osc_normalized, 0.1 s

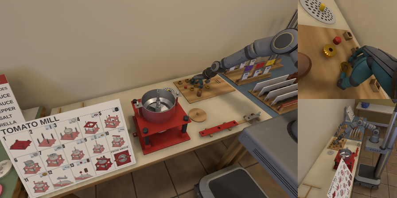R 629 76 786, 0 0 -100, 91 42 0, 21, tips 13 16 91, 14 62 91, 5 37 62. Base. Camera -20 595 1409, 71 -19 -68, -31 -95 -6

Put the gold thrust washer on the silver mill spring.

[0.000, 0.000, 0.000, 0.000, 0.000, 0.000, 0.58, 0.000, 0.000, 0.000, 0.001, -0.011, 0.003, 0.000, 0.000, 0.000, 0.000, 0.000, 0.000]
